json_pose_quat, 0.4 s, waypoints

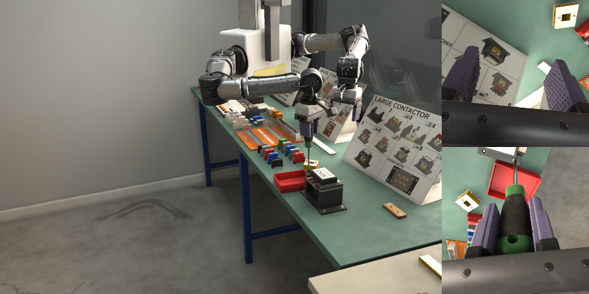R 573 -306 255, -1 0 -100, 4 -100 0, 31. L 573 -106 258, 1 -6 -100, -99 -13 0, 75. Base. Camera 1372 -1294 763, -73 55 -40, 63 78 -7
{"right": {"position": [0.573, -0.306, 0.255], "rotation": [0.001, -1.000, -0.019, 0.003], "gripper": 0.031}, "left": {"position": [0.573, -0.106, 0.258], "rotation": [0.018, 0.751, -0.660, 0.022], "gripper": 0.075}, "base": [0.000, 0.000, 0.000]}

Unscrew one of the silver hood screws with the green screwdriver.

{"right": {"position": [0.573, -0.305, 0.261], "rotation": [-0.001, -0.996, 0.086, -0.002], "gripper": 0.000}}
